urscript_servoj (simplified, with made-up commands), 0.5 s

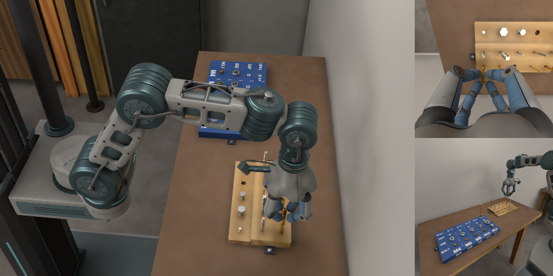R joints 46 -43 22 82 1 76 -49, 593 -147 111, 0 0 -100, 70 71 0, 18, tips 0 -19 157, 18 0 157, 0 18 157, -18 0 157. Torso joints 546. Base. Camera 510 -789 980, -9 70 -71, 99 12 -2
servoj([0.8079, -0.7461, 0.3885, 1.4243, 0.0099, 1.3295, -0.8629])
rq_move(227)
set_thumb([0.000, -0.019, 0.157])
set_index([0.018, 0.000, 0.157])
set_middle([0.000, 0.018, 0.157])
set_ring([-0.018, 0.000, 0.157])
set_torso([0.546])
set_base([0.000, 0.000, 0.0000])

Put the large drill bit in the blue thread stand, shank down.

servoj([0.8100, -0.7502, 0.3836, 1.4327, 0.0102, 1.3245, -0.8609])
rq_move(243)
set_thumb([0.000, -0.014, 0.157])
set_index([0.013, 0.000, 0.157])
set_middle([0.000, 0.013, 0.157])
set_ring([-0.013, 0.000, 0.157])
set_base([0.000, 0.000, -0.0001])
